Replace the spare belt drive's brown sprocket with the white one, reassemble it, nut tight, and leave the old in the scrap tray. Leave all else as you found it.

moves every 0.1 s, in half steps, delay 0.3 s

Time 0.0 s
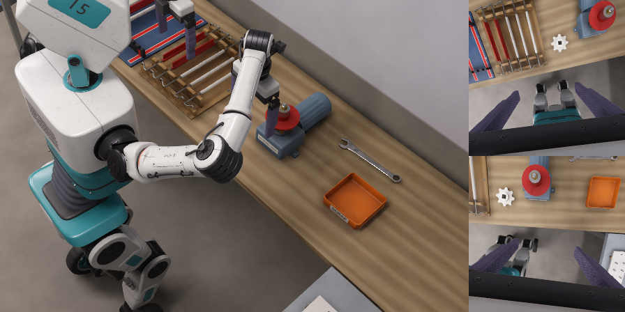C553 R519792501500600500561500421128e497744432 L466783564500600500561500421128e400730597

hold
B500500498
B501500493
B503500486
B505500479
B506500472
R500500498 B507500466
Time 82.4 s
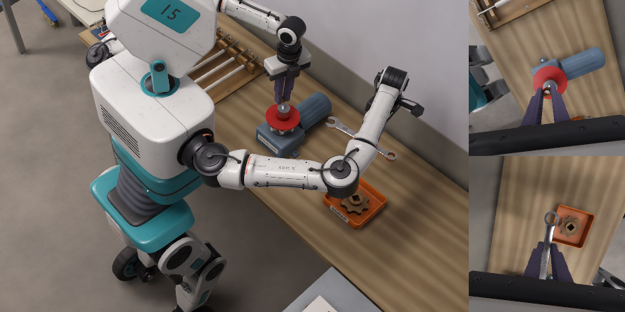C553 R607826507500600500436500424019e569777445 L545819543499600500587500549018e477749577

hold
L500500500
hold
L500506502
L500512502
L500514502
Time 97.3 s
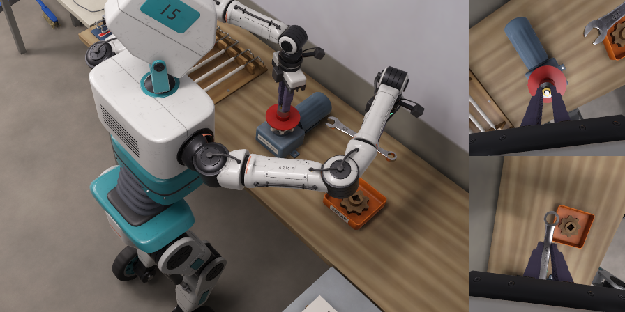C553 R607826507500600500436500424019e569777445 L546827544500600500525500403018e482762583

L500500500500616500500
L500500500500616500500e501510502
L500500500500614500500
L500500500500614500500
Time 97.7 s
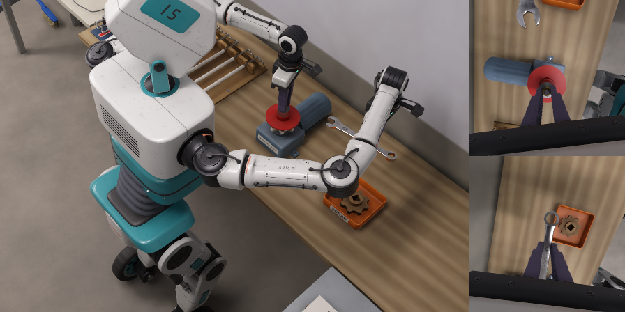C553 R607826507500600500436500424019e569777445 L546827544500600500442500418018e482765584

L500500500500616500500e501508502
L500500500500616500500
L500500500500614500500
L500500500500614500500e502508500
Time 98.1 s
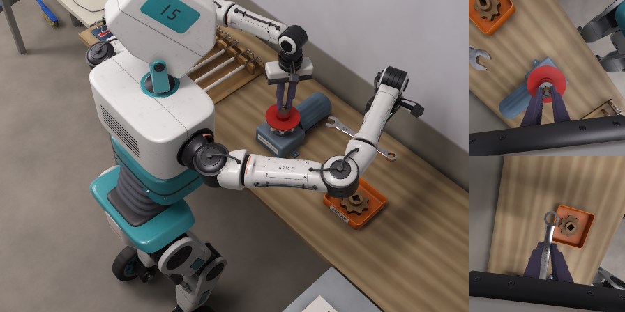C553 R607826507500600500436500424019e569777445 L546827544500600500400500492018e483768584

L500502500500616500500
L500502500500608500510
L498500500500566500509
L498500501500524500500
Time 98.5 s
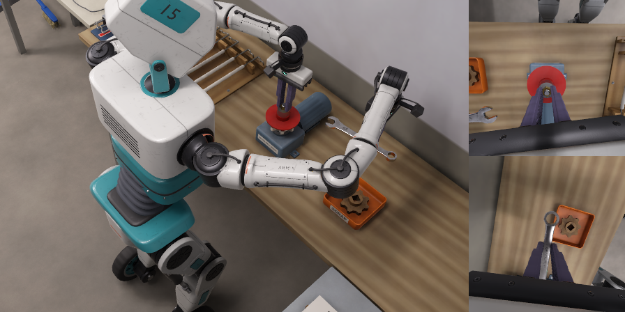C553 R607826507500600500436500424019e569777445 L546827544500600500429500571018e484770585

hold
L500500500500492500500
L500500498500450500500e499490498
L500500498500408500500
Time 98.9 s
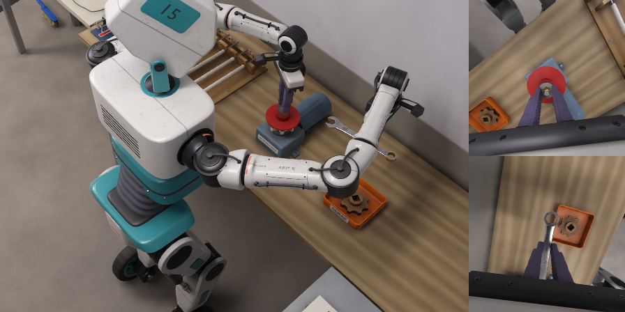C553 R607826507500600500436500424019e569777445 L546827544500600500474500597028e484772585

L500500500500388500500e499488498
L500500502500384500500
L500500500500384500500
L500500500500386500500e496488499
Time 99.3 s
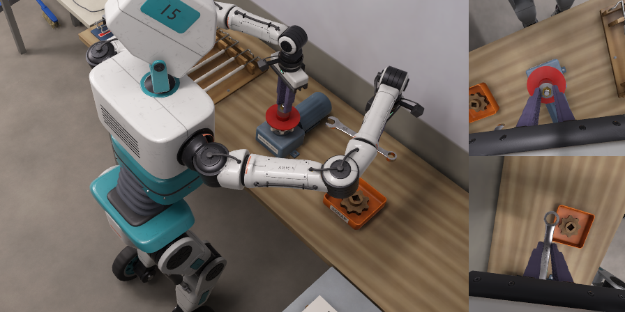C553 R607826507500600500436500424019e569777445 L546827544500600500442500581027e484771585

L500500500500386500500
L500498500500386500500
L500500500500384500500e497486497
L500500500500384500500
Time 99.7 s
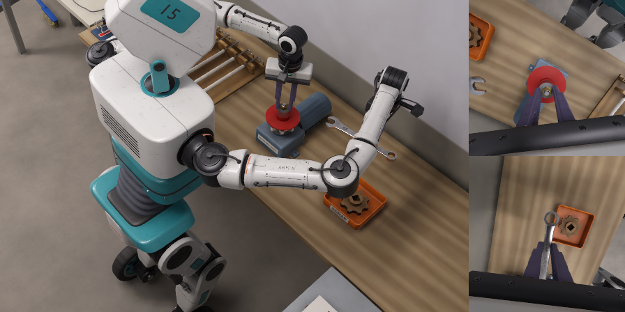C553 R607826507500600500436500424019e569777445 L546827544500600500400500508027e483768584

L498500500500386500500
L500500500500386500500e495484497
L500500500500384500500
L500498500500384500500
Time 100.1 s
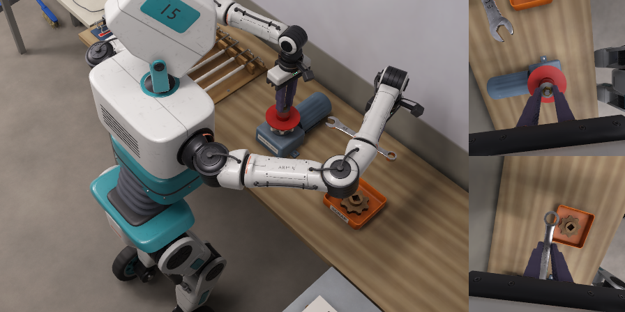C553 R607826507500600500436500424019e569777445 L546827544500600500430500429027e483766584

L500500500498386500500e495484497
L500500500498386500500
L500498500500384500500
L498500500500384500500e496480491
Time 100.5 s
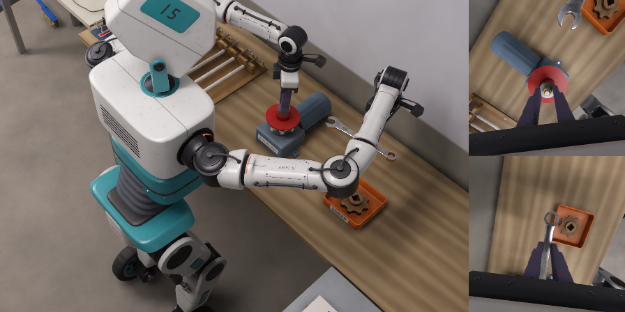C553 R607826507500600500436500424019e569777445 L546827544500600500510500400027e482763583

L498500500500386500500
L500500498500386500500
L500500498500386500500e494480488
L500500500500384500500
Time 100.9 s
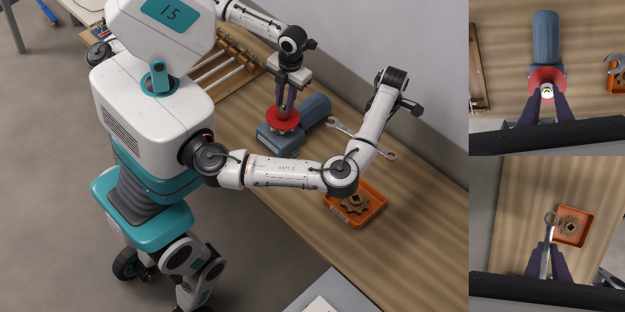C553 R607826507500600500436500424019e569777445 L546827544500600500583500444027e481759582

L500498500500384500500e493478488
L500500500498394500473
L500500500500434500500
L500500502500476500500
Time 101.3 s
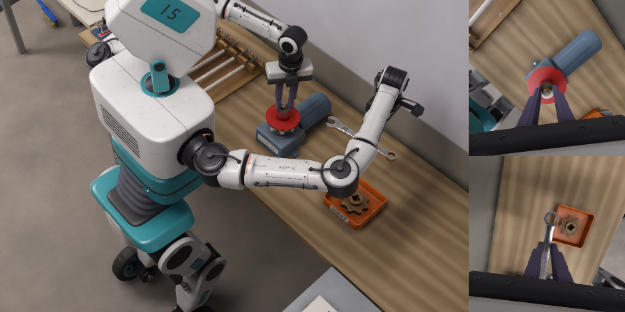C553 R607826507500600500436500424019e569777445 L546827544500600500596500527027e480755579

hold
hold
hold
hold
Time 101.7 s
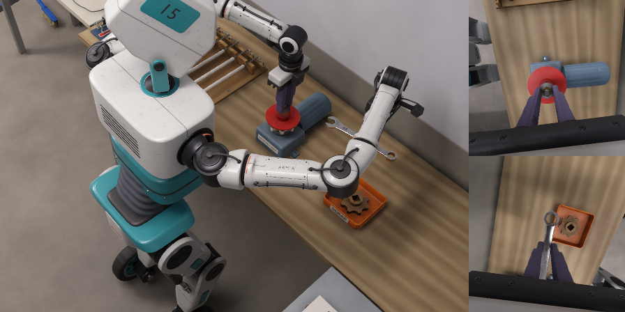C553 R607826507500600500436500424019e569777445 L546827544500600500570500571022e479753578

hold
L500500500500548500500
L500500500500596500500e502514509
L500500500500612500500
L500500500500614500500
L500500500500614500500e504516511
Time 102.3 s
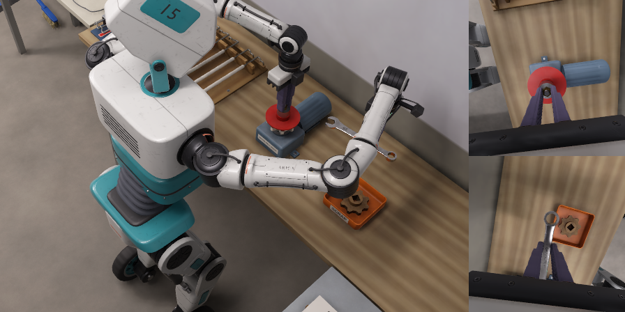C553 R607826507500600500436500424019e569777445 L546827544500600500580500560018e480754579

L500500500500614500500
L500500500500614500500
L500500500500614500500e502516509
L500500500500612500500
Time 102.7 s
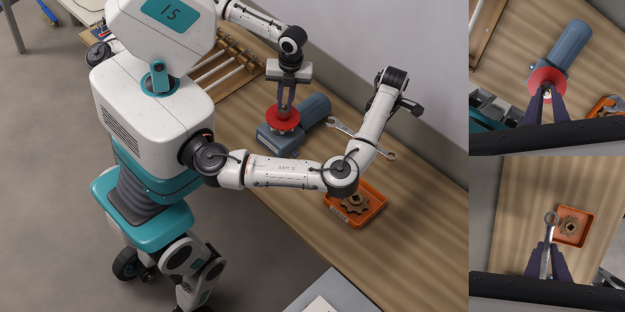C553 R607826507500600500436500424019e569777445 L546827544500600500598500479018e481757581

L500500500500612500500
L500500500500614500500e503514505
L500500502500614500500
L500500502500614500500e503512505
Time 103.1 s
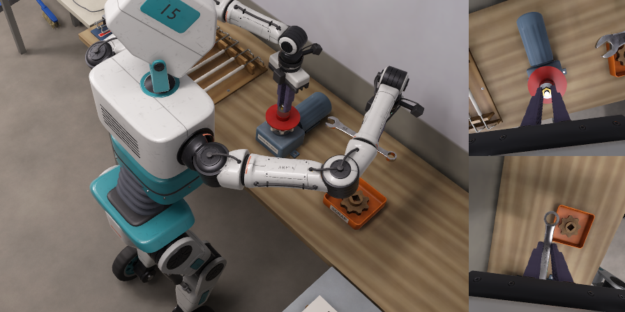C553 R607826507500600500436500424019e569777445 L546827544500600500548500412018e482761583

L500500502500606500500
L500500502500568500500
hold
L500500500500506500500
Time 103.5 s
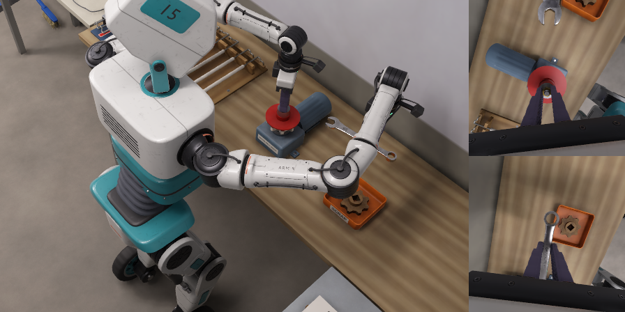C553 R607826507500600500436500424019e569777445 L546827544500600500465500406018e482765584

hold
L500500500500502500514
hold
hold
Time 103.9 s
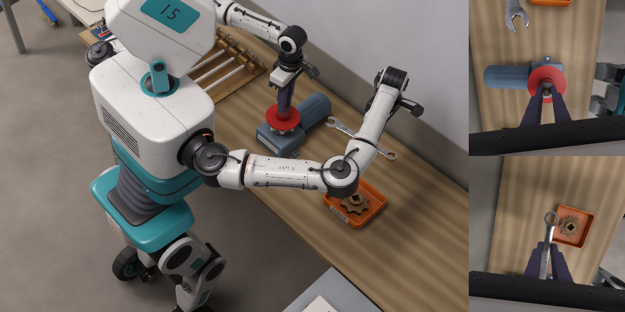C553 R607826507500600500436500424019e569777445 L546827544500600499439500421020e483766584

hold
L500498500
L500482500
L498466501500498500500
L492460508500486502500
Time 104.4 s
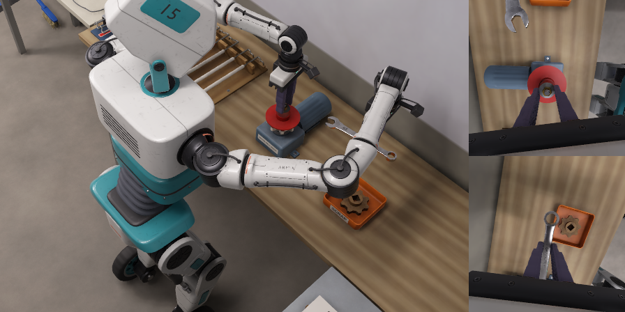C553 R607826507500600500436500424019e569777445 L546827544500600500439500421034e483766584

L488462518497470505500e486480507
L481476530492452506500e480484524
R498498501 L475488537490440508500e474492541
R486498509 L472494541488436506500
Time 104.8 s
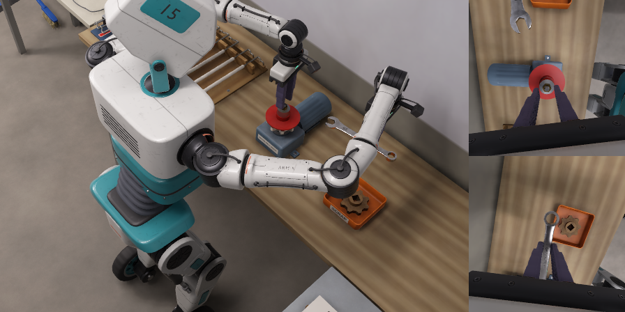C553 R607826507500600500436500424019e569777445 L545821545500600499442499418034e482763584

R470498516500498500500 L472496539488434506500
R449498523 L474494539488432506500
R435496530 L476492540487434503500e452498555
R431496533501498502500 L476494540485434501500e444494557
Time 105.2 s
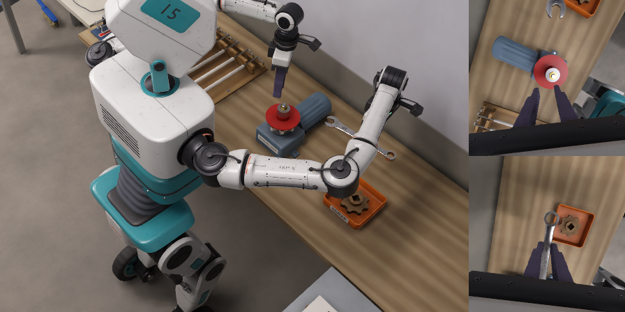C553 R606826508500600500436500424019e569777445 L540817552497600491481491402034e476761592

R433496534 L476494542488434499500
R443498526 L479494538488438499500
R454500520 L484494533490446498500
R468502515 L488496526492460498500
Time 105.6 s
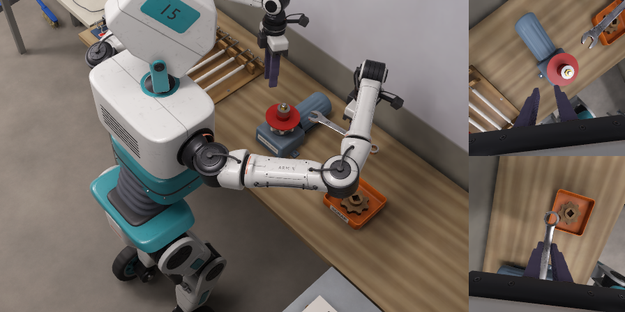C553 R593826514500600500437500423019e569777445 L535816561502598481531481407034e466761604

R475502511 L492498517496474499500
R485500505 L496500507498488500500
hold
R500498500 L500500500500500500500
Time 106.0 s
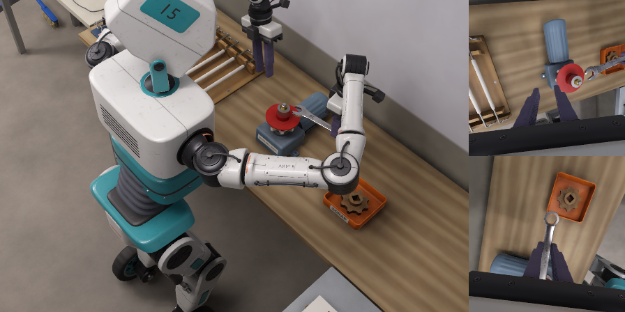C553 R583826519500600500437500422019e570776447 L531815568512596476565474428034e454761613

hold
hold
R497500503
R494500507
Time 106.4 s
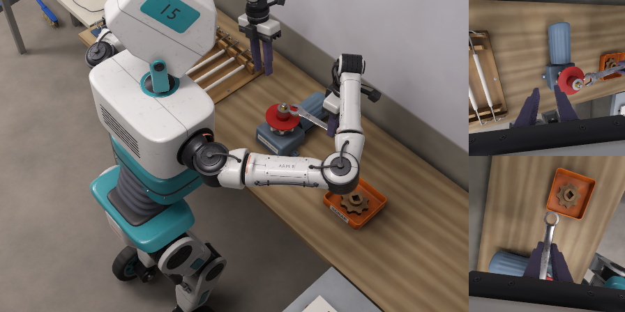C553 R581826519499600500437500422019e570776447 L531815569514596476568473432034e453761614

R492502508499498498500
R492500508
R490500506
R489500504
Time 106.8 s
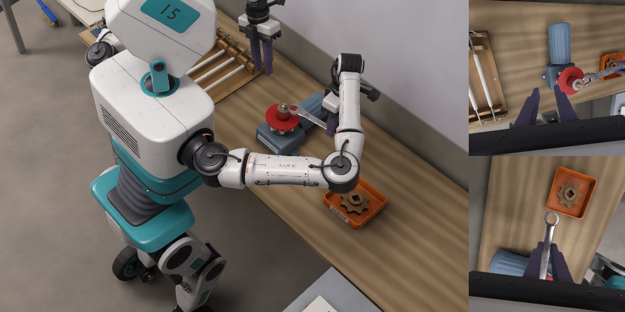C553 R580826520500600500437500422019e570776447 L531815569514596476568473432034e453761614

R489500504
R488498506
R486498507
R488500506
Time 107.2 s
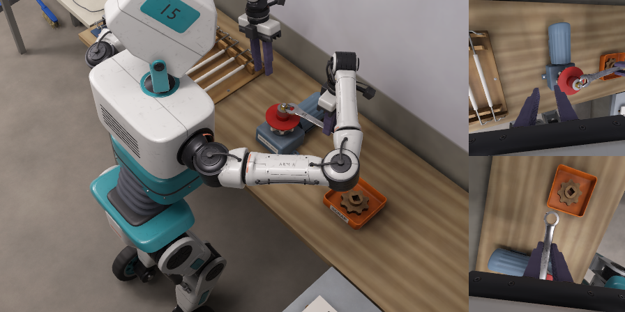C553 R578827521501600500437500422019e570776449 L531815569514596476568473432034e453761614

R491500504
R491500504
R488498506
R491498504
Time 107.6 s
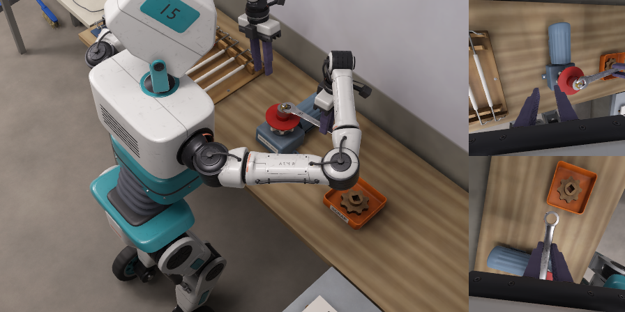C553 R576827522501600500438500422019e570776450 L531815569514596476568473432034e453761614

R495500503
hold
hold
R500498500
